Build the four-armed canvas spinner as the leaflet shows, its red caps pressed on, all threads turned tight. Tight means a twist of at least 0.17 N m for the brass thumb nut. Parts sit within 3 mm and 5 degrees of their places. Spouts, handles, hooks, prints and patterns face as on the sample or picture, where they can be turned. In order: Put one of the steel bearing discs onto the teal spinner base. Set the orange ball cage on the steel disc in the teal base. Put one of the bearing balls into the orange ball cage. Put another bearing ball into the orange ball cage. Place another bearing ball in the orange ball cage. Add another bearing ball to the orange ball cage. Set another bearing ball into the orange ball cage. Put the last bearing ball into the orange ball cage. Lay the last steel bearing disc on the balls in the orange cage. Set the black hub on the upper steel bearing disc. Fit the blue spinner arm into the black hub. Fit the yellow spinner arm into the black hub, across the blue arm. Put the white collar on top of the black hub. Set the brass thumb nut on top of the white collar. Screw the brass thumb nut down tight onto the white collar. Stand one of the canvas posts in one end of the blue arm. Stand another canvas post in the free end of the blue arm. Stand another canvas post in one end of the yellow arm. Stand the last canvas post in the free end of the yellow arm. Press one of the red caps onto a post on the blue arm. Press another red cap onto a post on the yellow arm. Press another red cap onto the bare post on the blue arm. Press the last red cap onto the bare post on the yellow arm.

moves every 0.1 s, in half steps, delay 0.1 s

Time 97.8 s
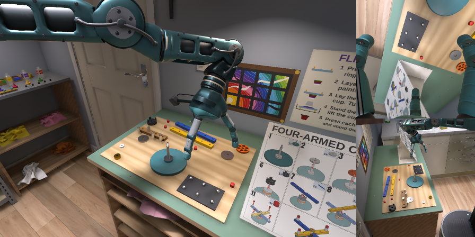C530 R518583362500600500566500575148t500416653i573542653m427542653e470505356

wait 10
R501504503500496500500t500506500i495497500m505497500
R503508503500490500500t500512500i490494500m510494500
R503514505500482500500t500511500i490494500m510494500
R506518506500474500500t500508500i491495500m509495500
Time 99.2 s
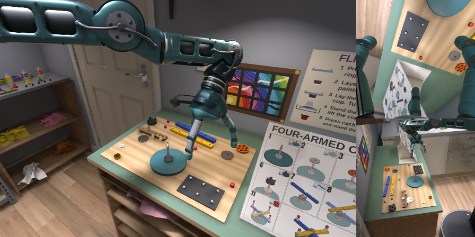C530 R518584362500600500563500577138t500423653i567539653m433539653e469508357

R506522506500470500500t500506500i491495500m509495500
R507522504498468499500t500505500i491495500m509495500
R507522504498466499500t500506500i491495500m509495500e487556506
R507522504500466500500t500507500i491495500m509495500e478580503
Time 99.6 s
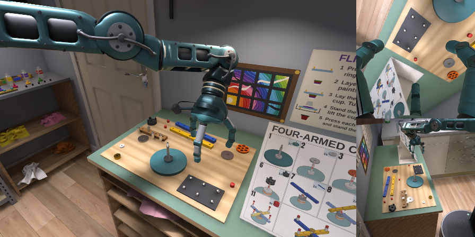C530 R520588364500600500545500589114t500433653i555532653m445532653e468512359

R502520501500466500500t500508500i490494500m510494500
R501516498500466500500t500508500i490494500m510494500
R495516496500466500500t500508500i490494498m510494498
R491514495500466500500t500508499i490494492m510494492
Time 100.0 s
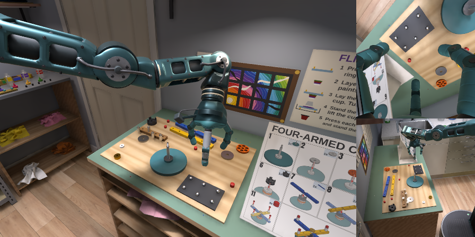C530 R520593364499600500521501598090t500442653i544525653m456525653e463528358

R482514492500466500500t500508500i490494488m510494488
R474514489500466500500t500510498i496497493m504497493
R462514487500466500500t500512492i497498494m503498494
R454512485500466500500t500512488
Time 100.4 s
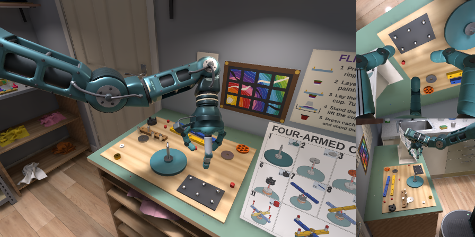C530 R517596362499600499496500600063t500453652i531518643m469518643e455543356

R446514484502466501500t500508496i496498498m504498498
R440512484503466499500t500510499i487493493m513493493
R434514484501466498500t500499500i501500500m499500500
R433514486500466500500t500501495i501501500m499501500
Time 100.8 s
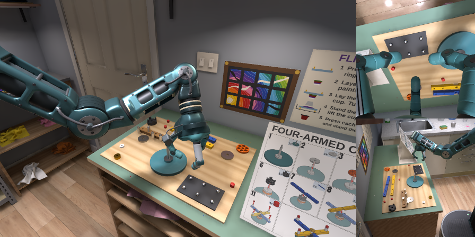C530 R507598359499600500474500596051t500465644i528516640m472516640e442560352

R449510489500474500500t500497497i507504503m493504503
R466506493500484500500t500499497
R486502497t500499499
hold
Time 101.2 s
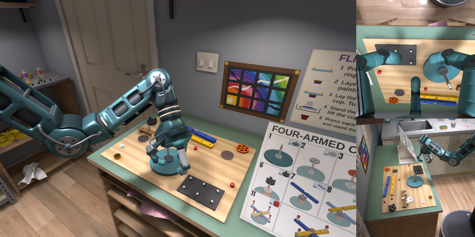C530 R494601356500600500452500588051t500466640i529517639m471517639e430569348

hold
R500500500
hold
B500500495
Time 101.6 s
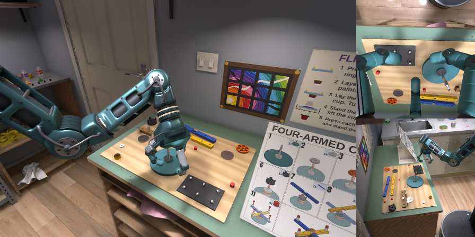C530 R494601356500600500452500588052t500466640i530517640m470517640e429569348

B500500487
B500500476
R501500498 B500500467
B500500458
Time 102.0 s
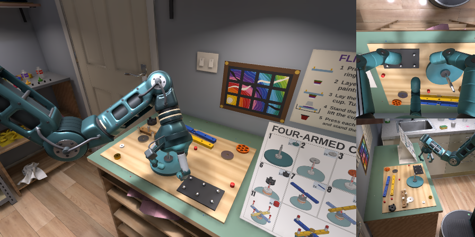C530 R495601352500600500455500589053t500466640i530517640m470517640e430569346

R501500498 B500500450
R501500498 B500500443
B500500437
B500500431
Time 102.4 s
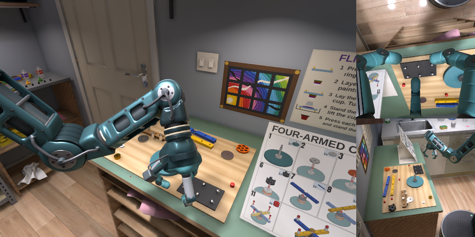C530 R499601331500600500471500596053t500466640i530517640m470517640e434569337

B500500426
R499500497 B500500422
B500500420
B500500418
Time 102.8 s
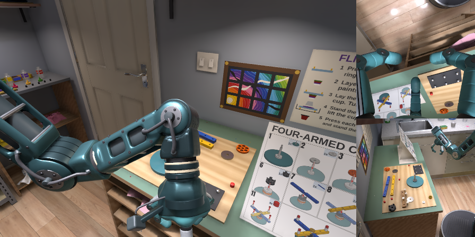C530 R500601306500600500490500599053t500466640i530517640m470517640e437569324

B500500417
B500500418
B500500421
B500500424
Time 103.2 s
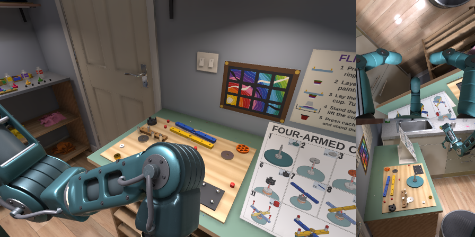C530 R493601272500600500518500598053t500466640i530517640m470517640e437569309

B500500428
B500500433
B500500440
B500500447
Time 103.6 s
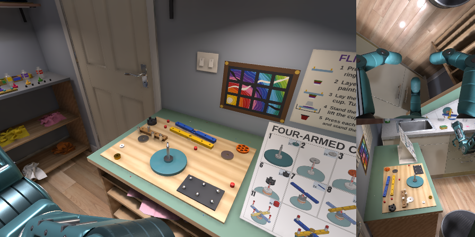C530 R481601249500600500538500593053t500466640i530517640m470517640e434569295

R501500503 B500500455
B500500463
B500500472
B500500481
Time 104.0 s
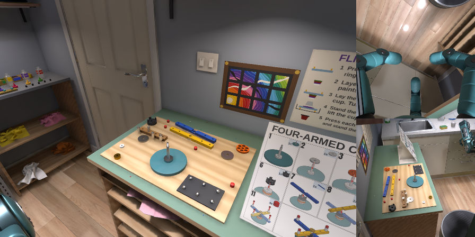C530 R471601236500600500549500587053t500466640i530517640m470517640e431569287

R502500501 B500500491
B505500498
R501498503 B517500501
R504500501 B531500501
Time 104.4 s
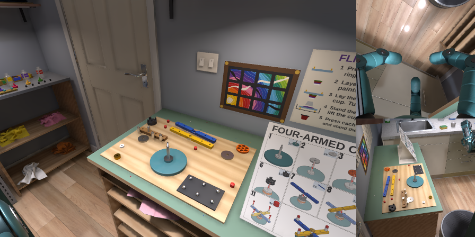C530 R470601233500600500552500586053t500466640i530517640m470517640e431569285

B544500501
B553500500
B559500500
B560500500
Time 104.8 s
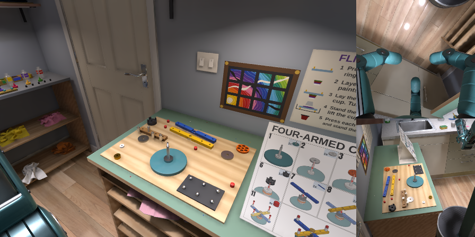C530 R491601230500600500552500586053t500466640i530517640m470517640e448569282

B556500500
B547500500
B536500500
B522500500
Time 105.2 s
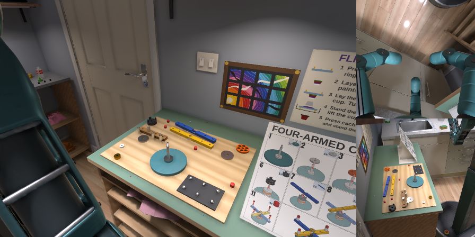C530 R511601226500600500552500586053t500466640i530517640m470517640e471569278

B508500501
B500500508
B498500518
B499500530
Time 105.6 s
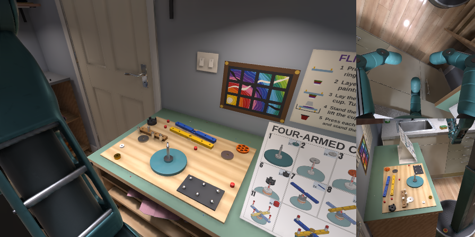C530 R517601226500600500550500586053t500466640i530517640m470517640e477569277

B500500541
R508502503 B501500551
B501500559
B500500565
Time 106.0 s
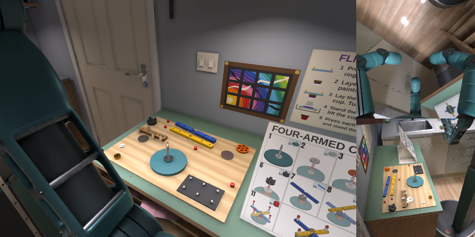C530 R528601240500600500539500592053t500466640i530517640m470517640e480569283

R497498501500498500500 B500500572
B500500576
B500500578
B500500580
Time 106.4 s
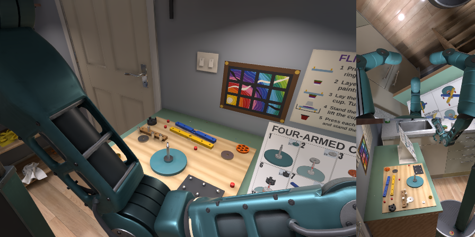C530 R538601261500600500520500598053t500466640i530517640m470517640e484569296

B500500579
B500500577
B500500572
B500500567
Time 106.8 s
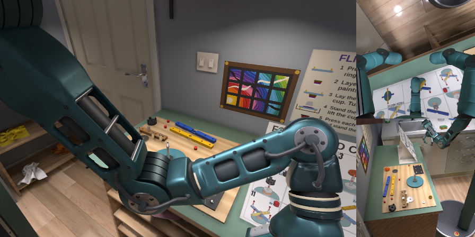C530 R546601293500600500494500600053t500466640i530517640m470517640e484569311

B500500560
B500500551
B500500542
B500500532
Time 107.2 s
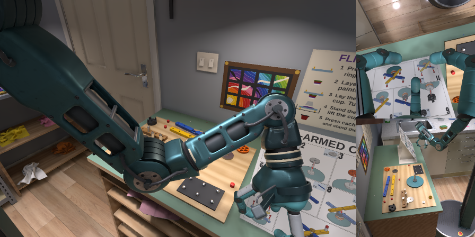C530 R547601314500600500477500597053t500466640i530517640m470517640e483569323

R499500497 B500500521
B500500509
R501500496500502500500
hold
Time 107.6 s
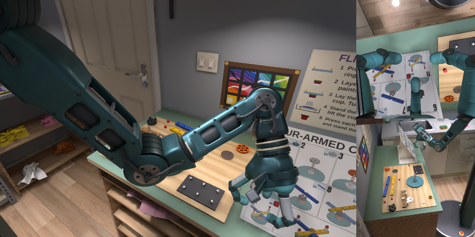C530 R546601321500600500471500596053t500466640i530517640m470517640e481569327

hold
hold
hold
R490504511500496500500
R478508522500490500500
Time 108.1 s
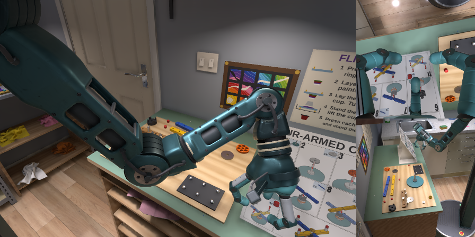C530 R546601320500600500472500596053t500466640i530517640m470517640e481569326

R463514542500482500500
R453518560500476500500
R445522577500472500500
R445524583500468500500
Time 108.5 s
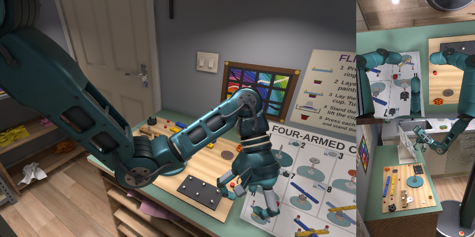C530 R539604328500600500461500592053t500466640i530517640m470517640e474573329

R452524587500464500500
R461524586502464501500
R473522586502464501500
R484522587502464501500
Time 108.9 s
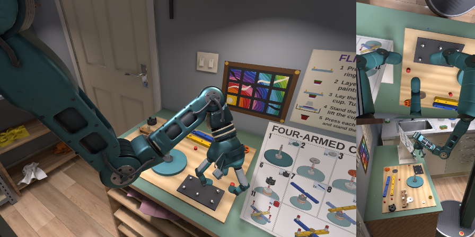C530 R528609347500600499439501579053t500466640i530517640m470517640e463576332

R494522587502464501500
R503520585502464501500
R516520585500464500500
R527522585500464500500
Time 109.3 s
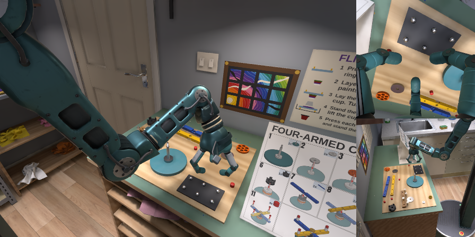C530 R526614365500600500420500560053t500466640i530517640m470517640e462576337

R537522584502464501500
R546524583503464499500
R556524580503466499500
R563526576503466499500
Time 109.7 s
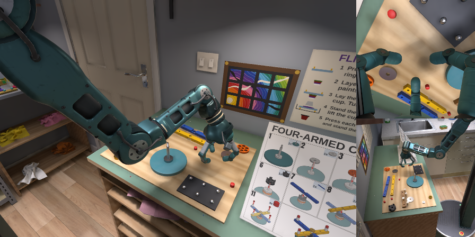C530 R533619384500600499407500536053t500466640i530517640m470517640e468571346

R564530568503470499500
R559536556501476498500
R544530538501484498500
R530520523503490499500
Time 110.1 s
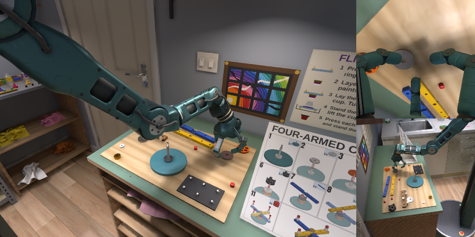C530 R545625399499600499401500514053t500466640i530517640m470517640e480560357

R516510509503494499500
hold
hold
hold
